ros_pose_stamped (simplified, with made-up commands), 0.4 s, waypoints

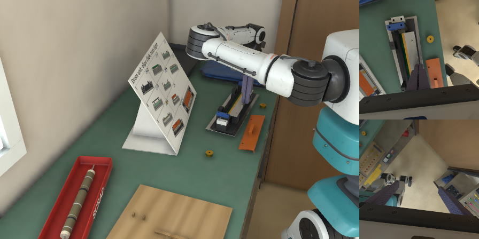R 290 -331 321, 0 0 -100, 0 -100 0, 128. L 473 170 70, 0 0 -100, -66 -75 0, 2. Base. Camera -620 752 782, 80 -24 -55, -28 -96 1
right_pose: {position: {x: 0.2903, y: -0.3313, z: 0.3208}, orientation: {x: -1.000, y: 0.001, z: 0.000, w: 0.000}}
right_gripper: {position: 0.1280}
left_pose: {position: {x: 0.4729, y: 0.1698, z: 0.0704}, orientation: {x: -0.936, y: 0.352, z: 0.001, w: 0.001}}
left_gripper: {position: 0.0023}
base: {forward: 0.0000, left: 0.0000, turn_left: 0.000}

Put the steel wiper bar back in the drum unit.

right_pose: {position: {x: 0.2906, y: -0.3313, z: 0.3204}, orientation: {x: -1.000, y: 0.001, z: 0.000, w: 0.000}}
left_pose: {position: {x: 0.4729, y: 0.1697, z: 0.0639}, orientation: {x: -0.938, y: 0.346, z: 0.002, w: 0.001}}
left_gripper: {position: 0.0002}
base: {forward: -0.0001, left: -0.0001, turn_left: 0.000}
